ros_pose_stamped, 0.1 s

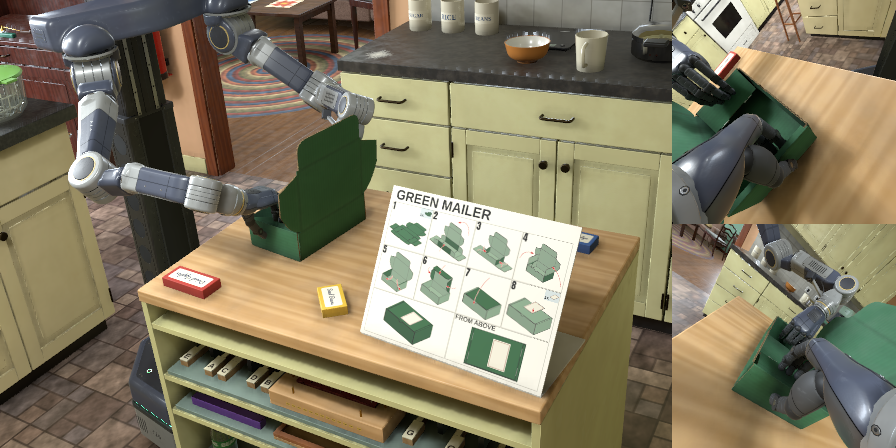R 551 -134 61, -1 34 -94, -6 94 34, 37, tips 15 21 124, 21 73 125, 4 73 125, -12 73 121, -27 75 109. L 542 76 31, -3 22 -97, 25 95 21, 2, tips 20 -35 124, 21 -54 126, 2 -49 123, -12 -45 119, -28 -48 109. Base. Camera 1815 -1149 885, -64 62 -46, 73 68 -9
right_pose: {position: {x: 0.5509, y: -0.1337, z: 0.0611}, orientation: {x: 0.032, y: -0.984, z: -0.175, w: 0.001}}
right_gripper: {position: 0.0371}
right_thumb: {thumb_x: 0.0147, thumb_y: 0.0206, thumb_z: 0.1241}
right_index: {index_x: 0.0215, index_y: 0.0726, index_z: 0.1254}
right_middle: {middle_x: 0.0044, middle_y: 0.0728, middle_z: 0.1253}
right_ring: {ring_x: -0.0123, ring_y: 0.0731, ring_z: 0.1213}
right_little: {little_x: -0.0272, little_y: 0.0754, little_z: 0.1089}
left_pose: {position: {x: 0.5423, y: 0.0764, z: 0.0314}, orientation: {x: -0.122, y: -0.986, z: -0.109, w: 0.028}}
left_gripper: {position: 0.0018}
left_thumb: {thumb_x: 0.0198, thumb_y: -0.0347, thumb_z: 0.1236}
left_index: {index_x: 0.0208, index_y: -0.0541, index_z: 0.1256}
left_middle: {middle_x: 0.0021, middle_y: -0.0490, middle_z: 0.1229}
left_ring: {ring_x: -0.0121, ring_y: -0.0450, ring_z: 0.1193}
left_little: {little_x: -0.0275, little_y: -0.0485, little_z: 0.1089}
base: {forward: 0.0000, left: 0.0000, turn_left: 0.000}

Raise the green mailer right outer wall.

right_pose: {position: {x: 0.5521, y: -0.1317, z: 0.0467}, orientation: {x: 0.028, y: -0.994, z: -0.102, w: -0.001}}
right_gripper: {position: 0.0367}
right_thumb: {thumb_x: 0.0146, thumb_y: 0.0207, thumb_z: 0.1242}
right_index: {index_x: 0.0215, index_y: 0.0725, index_z: 0.1254}
right_middle: {middle_x: 0.0037, middle_y: 0.0723, middle_z: 0.1253}
right_ring: {ring_x: -0.0123, ring_y: 0.0730, ring_z: 0.1213}
right_little: {little_x: -0.0272, little_y: 0.0758, little_z: 0.1089}
left_pose: {position: {x: 0.5404, y: 0.0805, z: 0.0213}, orientation: {x: -0.121, y: -0.985, z: -0.118, w: 0.033}}
left_gripper: {position: 0.0000}
left_thumb: {thumb_x: 0.0217, thumb_y: -0.0768, thumb_z: 0.0996}
left_index: {index_x: 0.0188, index_y: -0.0294, index_z: 0.1129}
left_middle: {middle_x: 0.0045, middle_y: -0.0410, middle_z: 0.1188}
left_ring: {ring_x: -0.0119, ring_y: -0.0438, ring_z: 0.1187}
left_little: {little_x: -0.0274, little_y: -0.0484, little_z: 0.1089}
